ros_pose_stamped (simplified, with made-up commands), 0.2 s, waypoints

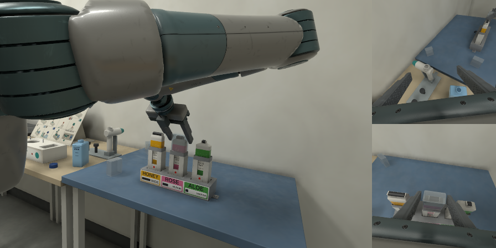R 598 -192 969, 72 -6 -70, -8 -100 0, 72. L 694 367 1035, 44 -63 -64, -82 -57 0, 128. Base. Camera -88 -473 1130, 92 35 -14, 37 -93 7
right_pose: {position: {x: 0.5981, y: -0.1919, z: 0.9694}, orientation: {x: 0.920, y: -0.035, z: 0.390, w: 0.016}}
right_gripper: {position: 0.0718}
left_pose: {position: {x: 0.6944, y: 0.3667, z: 1.0352}, orientation: {x: 0.803, y: -0.419, z: 0.377, w: 0.194}}
left_gripper: {position: 0.1280}
base: {forward: 0.0000, left: 0.0000, turn_left: 0.000}

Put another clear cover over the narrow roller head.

right_pose: {position: {x: 0.5696, y: -0.1765, z: 1.0025}, orientation: {x: 0.920, y: -0.038, z: 0.390, w: 0.018}}
left_pose: {position: {x: 0.6942, y: 0.3665, z: 1.0355}, orientation: {x: 0.803, y: -0.419, z: 0.377, w: 0.194}}
